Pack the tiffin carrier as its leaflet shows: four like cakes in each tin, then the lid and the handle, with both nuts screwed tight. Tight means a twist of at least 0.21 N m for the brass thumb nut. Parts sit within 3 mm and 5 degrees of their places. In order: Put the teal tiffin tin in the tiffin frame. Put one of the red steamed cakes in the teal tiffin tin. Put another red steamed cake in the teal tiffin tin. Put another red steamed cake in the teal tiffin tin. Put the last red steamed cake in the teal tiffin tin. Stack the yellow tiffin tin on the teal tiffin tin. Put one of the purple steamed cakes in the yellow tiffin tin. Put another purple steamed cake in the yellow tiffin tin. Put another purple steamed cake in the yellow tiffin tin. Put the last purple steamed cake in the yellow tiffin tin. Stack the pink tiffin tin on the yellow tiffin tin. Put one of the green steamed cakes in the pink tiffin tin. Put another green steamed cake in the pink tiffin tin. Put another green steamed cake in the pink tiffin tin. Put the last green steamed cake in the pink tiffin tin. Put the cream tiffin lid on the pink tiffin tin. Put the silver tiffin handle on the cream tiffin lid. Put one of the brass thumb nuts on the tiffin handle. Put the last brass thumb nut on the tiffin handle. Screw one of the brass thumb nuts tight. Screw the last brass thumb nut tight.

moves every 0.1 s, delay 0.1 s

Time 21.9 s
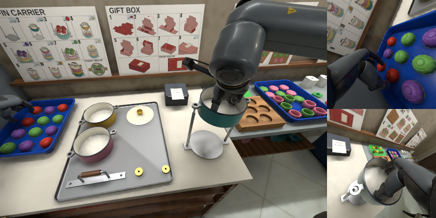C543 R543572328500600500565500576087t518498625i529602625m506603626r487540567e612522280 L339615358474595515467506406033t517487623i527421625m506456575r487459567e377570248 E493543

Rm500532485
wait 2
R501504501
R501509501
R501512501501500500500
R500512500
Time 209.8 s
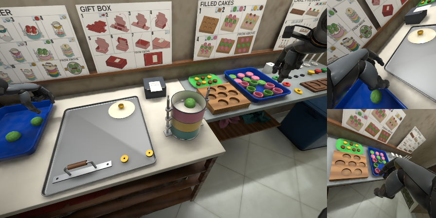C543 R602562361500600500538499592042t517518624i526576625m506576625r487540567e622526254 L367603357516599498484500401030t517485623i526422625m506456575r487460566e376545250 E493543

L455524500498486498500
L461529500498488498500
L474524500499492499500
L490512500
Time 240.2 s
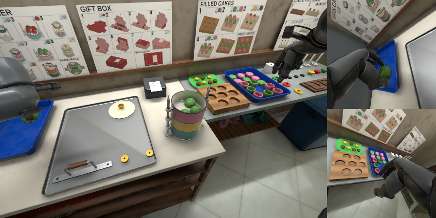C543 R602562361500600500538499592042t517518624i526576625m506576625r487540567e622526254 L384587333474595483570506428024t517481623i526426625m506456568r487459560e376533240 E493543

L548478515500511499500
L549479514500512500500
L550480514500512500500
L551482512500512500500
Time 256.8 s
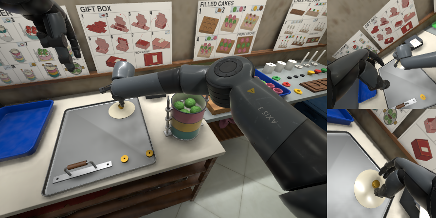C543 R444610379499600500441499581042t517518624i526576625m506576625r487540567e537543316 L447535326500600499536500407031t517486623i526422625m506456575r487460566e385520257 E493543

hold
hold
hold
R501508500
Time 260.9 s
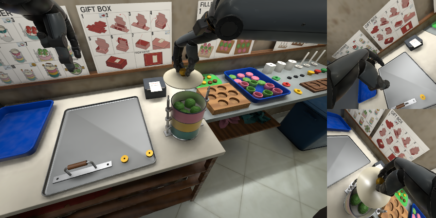C543 R520557351499600501441498581019t517530623i525565625m506565624r487542557e610515277 L447535326500600499535500407031t517486623i526422625m506456575r487460566e384521257 E493543

R506544498
R500531500
R499512500
R500502499
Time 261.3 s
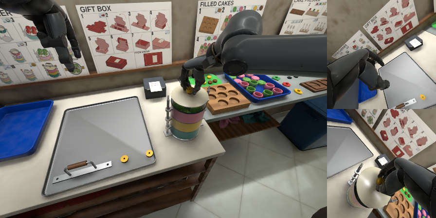C543 R523571350499600501441499580019t517530623i525565625m506565624r487542557e611518276 L447535326500600499536500407031t517486623i526422625m506456575r487460566e384520256 E493543

hold
hold
R500500500
hold
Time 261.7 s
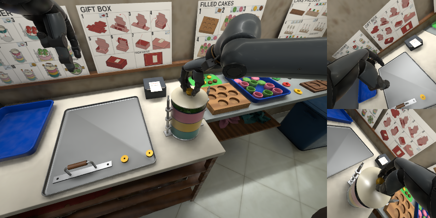C543 R523572350500600501441499581019t517530623i525565625m506565624r487542557e611518277 L447535326500600499536500407031t517486623i526422625m506456575r487460566e384520257 E493543

R500504500
R501507500500500501500
R501509500500500502500
R501509500499500502500
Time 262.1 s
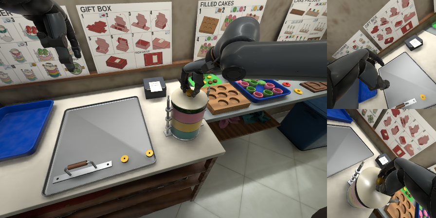C543 R523574350499600501441499580019t517530623i525565625m506565624r487542557e612519277 L447535326500600499536500407031t517486623i526422625m506456575r487460566e385520257 E493543

R501507500
R500504500500500501500
R500503499
R500503499
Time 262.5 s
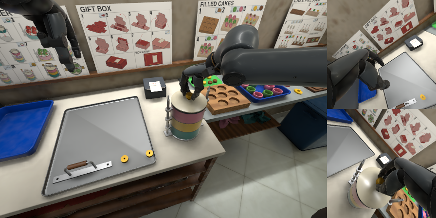C543 R523577350497600500441498580019t517530623i525565625m506565624r487542557e612520277 L447535326500600499536500407031t517486623i526422625m506456575r487460566e385520257 E493543

R500502500
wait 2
Rt501508498i500495499m500496499
Rt500501500i500500501m500499500
Rt500499500i500501500m500501500
Rt500499500i500502500m500502500
Rt500498500m500502500
Rt500498500i500503500m500503500
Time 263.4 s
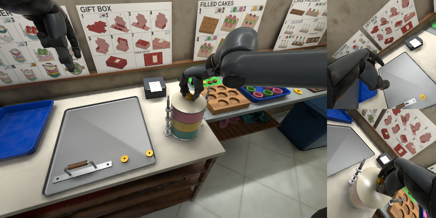C543 R523578350497600500441498580023t517527623i525567625m506566624r487542557e612520277 L447535326500600499536500407031t517486623i526422625m506456575r487460566e385520257 E493543

Rt500492500i501507500m500507500r500499504
R500500500t500493500m500506500r500498506
Rr500498506
Rr500499505
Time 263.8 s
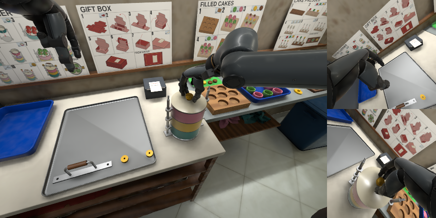C543 R523578350497600500441498580035t517521623i526573625m506573624r487541561e612520277 L447535326500600499536500407031t517486623i526422625m506456575r487460566e385520257 E493543

Rr500500504
hold
hold
hold
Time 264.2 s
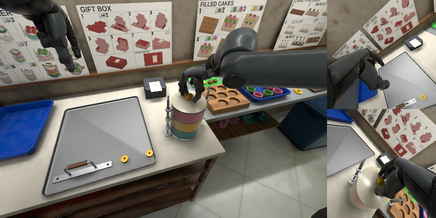C543 R523578350497600500441498580038t517519623i526574625m506574624r487540566e612520277 L447535326500600499536500407031t517486623i526422625m506456575r487460566e385520257 E493543

R500479500500502500500t500501500i500497499e498492496
R497459499500505499500t501507499i500494499m500497499r500500499
R486456492500508499500t500502500i500497500m500498500r500500501
R474467486500509499500t500505500i500498500m500498500r500500499
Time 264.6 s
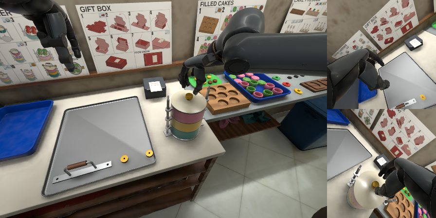C543 R522567350497600500445498583032t517523623i526570624m506572624r487540566e611518276 L447535326499600499536500407031t517486623i526422625m506456575r487460566e384520257 E493543

R463484481500507499500t501512498i500494499m500494499r500500498
R457499478500504499500t500499500i500501500m500499500r500500501e478484518
R455506477500503499500r500500501e474483519
R455507477500503500500e471484520
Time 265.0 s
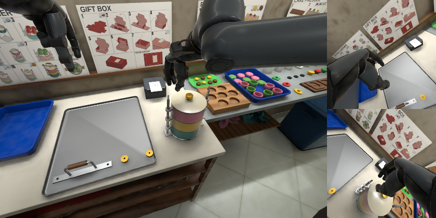C543 R506561341499600500453499588025t517527623i526569624m506569624r487540566e604511281 L447535326499600499536500407031t517486623i526422625m506456575r487460566e385520257 E493543

R455508476500502500500e468486521
R455509477500502500500e465486521
R455512477500503500500e461487520
R456514477500503501500e458490518
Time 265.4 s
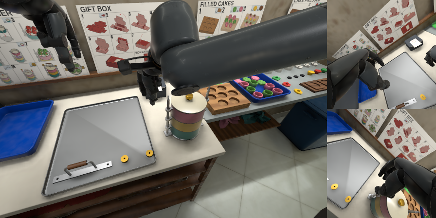C543 R486566330499600500457500590032t517523623i526571625m506571624r487540566e590504290 L447535326499600499536500407031t517486623i526422625m506456575r487460566e385521257 E493543

R457516478500502500500e456492516
R458518478500502500500e454495515
R459521478500502501500e452498513
R460523479500502500500
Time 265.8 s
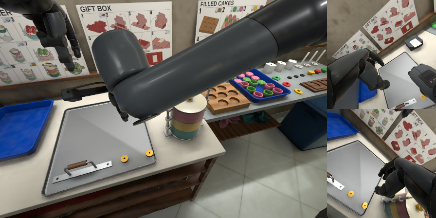C543 R465575319499600500461500592032t517523623i526571625m506571624r487540566e564500299 L447534326499600499536500407031t517486623i526422625m506456575r487460566e385520257 E493543

R461525480500502500500
R461526480500502501500
R462526479501502501500e450509502
R462526479500502500500e449510498
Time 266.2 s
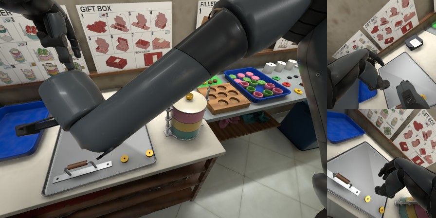C543 R448586310500600500464500593032t517523623i526571625m506571624r487540566e542503301 L447535326499600499536500407031t517486623i526422625m506456575r487460566e385520257 E493543

R461527479500502500500e450513495
R462527480500502501500
R467530483501502501500
R474531486500502500500
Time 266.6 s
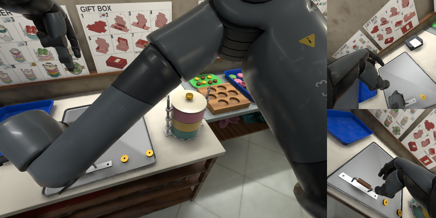C543 R434597302500600500467500594032t517523623i526571625m506571624r487540566e526508300 L447535326499600499536500407031t517486623i526422625m506456575r487460566e385520257 E493543

R486521492500501500500
hold
hold
R501499500
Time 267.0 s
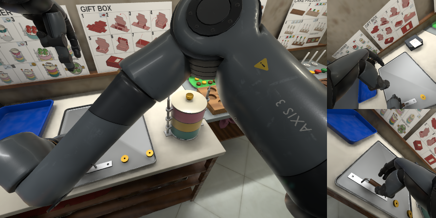C543 R429604299501600500468500595032t517523623i526571625m506571624r487540566e516515298 L447535326500600499536500407031t517486623i526422625m506456575r487460566e385520257 E493543

R500501500
R500509500
R500517501
R501518500
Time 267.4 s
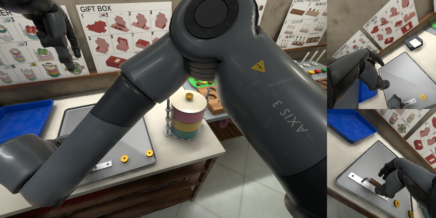C543 R429608299500600500468500595032t517523623i526571625m506571624r487540566e515516298 L447535326500600499536500407031t517486623i526422625m506456575r487460566e385520257 E493543

R501514500
R500508500
hold
hold
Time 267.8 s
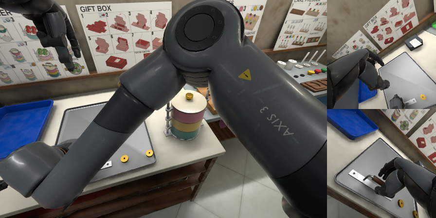C543 R429612299500600500468500595032t517523623i526571625m506571624r487540566e514519299 L447535326500600499536500407031t517486623i526422625m506456575r487460566e385520257 E493543

hold
Rt500505500i499494500m500495500
Rt500511500i499489500m500490500
Rt500511500i499488500m500489500
Rt500509500i499494499m500496500
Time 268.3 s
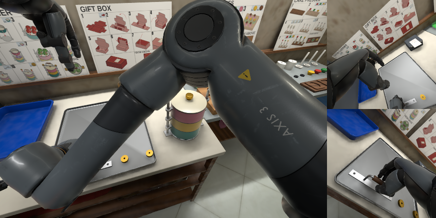C543 R429612299500600500468500595014t517531623i525562625m506562624r487540566e514519299 L447535326500600499536500407031t517486623i526422625m506456575r487460566e385520257 E493543

Rt500497500i500499499m500498500
Rt501509497i499494498m500495498r500500499
Rt503521492i499488496m500490495r500500497
Rt504531487i499484494m500487493
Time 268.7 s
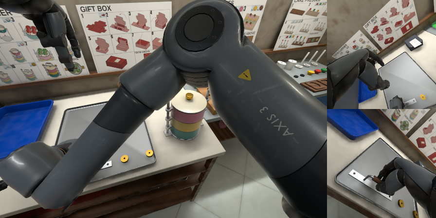C543 R429612299500600500468500595011t517532623i525560624m506560624r487540565e514519299 L447535326500600499536500407031t517486623i526422625m506456575r487460566e385520257 E493543

R501490500r500500497
R503473501i499484494m500487494r500500497
R512461504r500500497
R527460507r500500497
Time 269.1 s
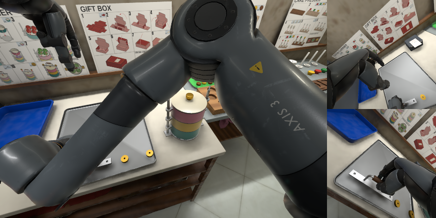C543 R431602300500600500468500595010t517533623i525560624m506560624r487540561e519514299 L447535326500600499536500407031t517486623i526422625m506456575r487460566e385520257 E493543

R538462510500499500500
R541464512t504527488r500501497
R541464512
R541465511e550481496
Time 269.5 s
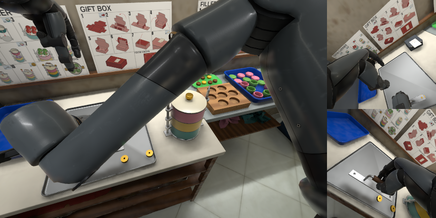C543 R445588304499600500467500594010t517533623i525560624m506560624r487541558e534507302 L447535326500600499535500407031t517486623i526422625m506456575r487460566e384520257 E493543

R540464511t503526489r500501499e551483492
R541464511500499499500e552487490
R542465513e552492488
R542466514e551496486
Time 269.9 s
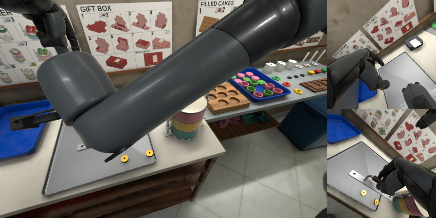C543 R463572309499600501466499594010t516533623i525560624m506560624r487542557e557500299 L447535326500600499535500407031t517486623i526422625m506456575r487460566e385520257 E493543

R542469516e550500484
R542471519i499485494m500488494r500501499e548504482
R542474522499499499500t504525490e546508481
R543478526e542511482
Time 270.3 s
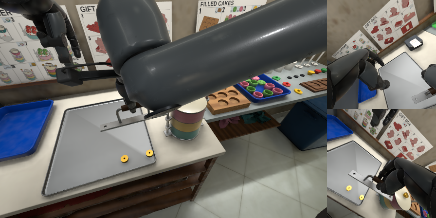C543 R483558318500600501465499594010t516533623i525560624m506560624r486543556e585501291 L447534326500600499535500407031t517486623i526422625m506456575r487460566e385520257 E493543

R543482529e537513482
R542485532e532514483
R541487533500499500500e527515485
R541488533e524513485
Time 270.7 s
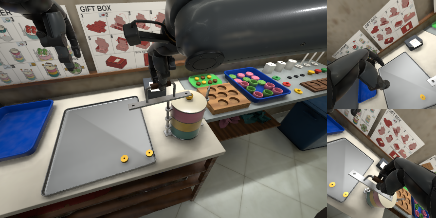C543 R499551331500600500464500593010t517533623i525560624m506560624r486543556e596505285 L447534326500600499535500407031t517486623i526422625m506456575r487460566e385520257 E493543

R541489533
R541490534
R536500530501499499500
R527520522
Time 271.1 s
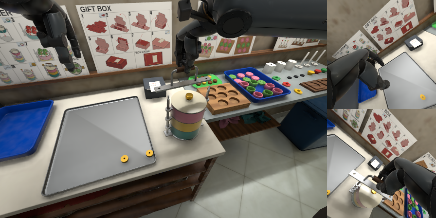C543 R517547346499600500464499593010t517533623i525560624m506560624r486543556e606511279 L447535326500600499535500407031t517486623i526422625m506456575r487460566e385520257 E493543

R516526513
R506516505
R500506500
hold
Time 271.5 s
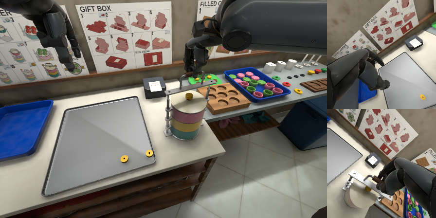C543 R523555350500600501463499593010t517533623i525560624m506560624r486543556e609516278 L447535326500600499536500407031t517486623i526422625m506456575r487460566e384520256 E493543

hold
hold
R500502500500500501500
R499504500500500502500
R499505499
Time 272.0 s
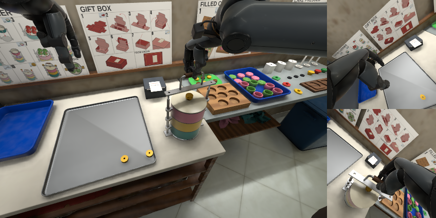C543 R523556350500600501463499593010t517533623i525560624m506560624r486543556e610516278 L447535326500600499536500407031t517486623i526422625m506456575r487460566e385520257 E493543

R500505499500500501500
R500505500
R500503500
R500501500
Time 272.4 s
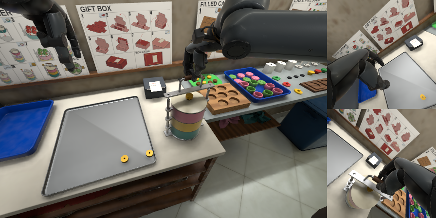C543 R522558350498600501463498593010t517533623i525560624m506560624r486543556e610517278 L447535326500600499536500407031t517486623i526422625m506456575r487460566e385520257 E493543

hold
hold
R500502499
R500505499
R500506500501500500500
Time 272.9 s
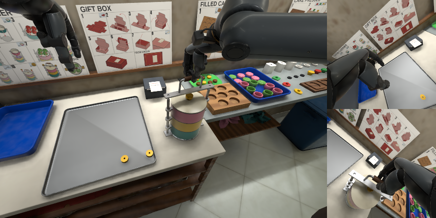C543 R522559350498600501463498593010t517533623i525560624m506560624r486543556e610517278 L447535326500600499536500407031t517486623i526422625m506456575r487460566e385520257 E493543

R501505500
R501505500
R500505500
hold
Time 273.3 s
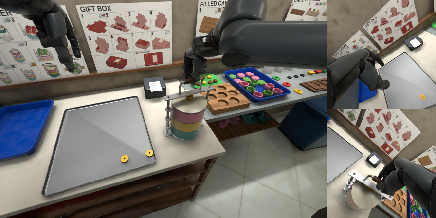C543 R523562350498600502463497593010t517533623i525560624m506560624r486543556e611518277 L447535326500600499536500407031t517486623i526422625m506456575r487460566e385520257 E493543

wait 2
Rt502513496i499492498m500494498
Rt499500500i500499500m500499500
Rt500499500i500501500m500501500
R500501499t500499500i500502500m500502500
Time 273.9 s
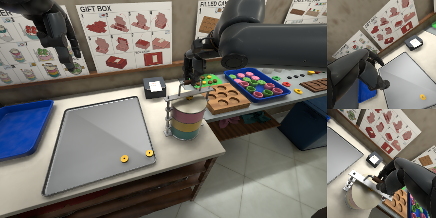C543 R522562351498600502463497593012t516532623i525560625m506560624r486543556e611518278 L447535326500600499536500407031t517486623i526422625m506456575r487460566e385520257 E493543

Rt500499500i500502500m500502500
Rt500498500i500503500m500503500
Rt500493500i501508500m500507500r500498504
Rr500497506
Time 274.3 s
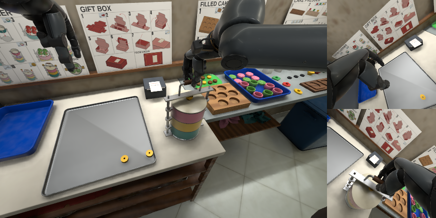C543 R522562350498600502463497593016t516530623i525563625m506563624r486543556e611518278 L447535326500600499536500407031t517486623i526422625m506456575r487460566e385520257 E493543

Rr500498508
Rm500502500
Rr500500504
hold
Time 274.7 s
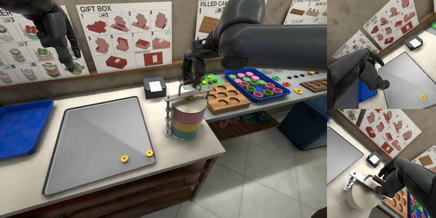C543 R523562350498600502463497593029t516524623i526570625m506569624r487540564e611518278 L447535326500600499536500407031t517486623i526422625m506456575r487460566e385520257 E493543

Rr500500502
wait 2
R498479500t501498500i500502499m500502500
R492462498e492486501
R475473493500498500500i500501500e485484509
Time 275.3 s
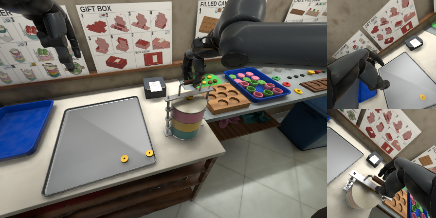C543 R522559350498600502463497593030t516523623i526571625m506570624r487540567e610517278 L447535326499600499536500407031t517486623i526422625m506456575r487460566e384520257 E493543

R459494489500495499500e480487518
R453509488500495499500e477490523
R453516487499495500500e476492523
R455521485499495501500
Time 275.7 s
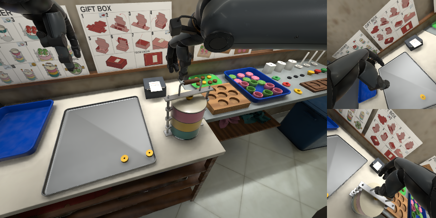C543 R508554346499600502458498591033t517522623i526572625m506572624r487540567e602511284 L447534326499600499536500407031t517486623i526422625m506456575r487460566e385520257 E493543

R458525483500495500500
R461529480500495500500
R464532479500496500500
R469535478500496501500e478503518
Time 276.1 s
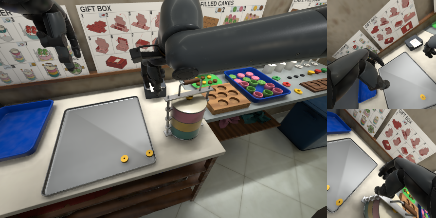C543 R489564338499600501451499587033t517522623i526572625m506572624r487540567e591510294 L447534326499600499536500407031t517486623i526422625m506456575r487460566e385520257 E493543

R474538477500496501500e479506517
R478540476500497500500e479510518
R479541476500497500500e477513519
R480541477500497501500e476515518
